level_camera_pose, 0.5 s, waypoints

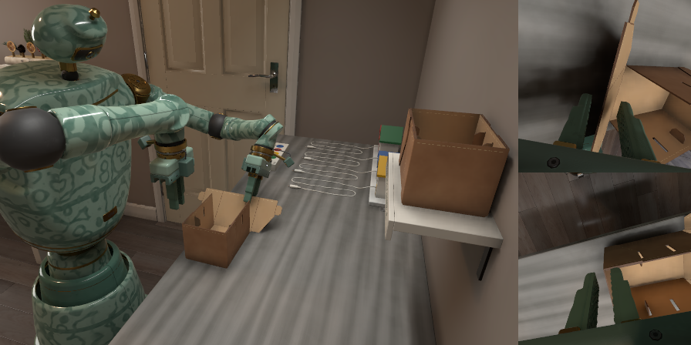R -189 443 748, 1 100 -1, 33 1 94, 15. L -22 539 931, -25 85 -47, -28 -53 -80, 30. Base. Camera 606, 0 44 90, 100 -1 0
R453611437501600499533501594015 L494635483475585453472447420030 B500500500

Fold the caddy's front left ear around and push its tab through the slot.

R451612456501600499533501594015 L493631478476585453472447420000
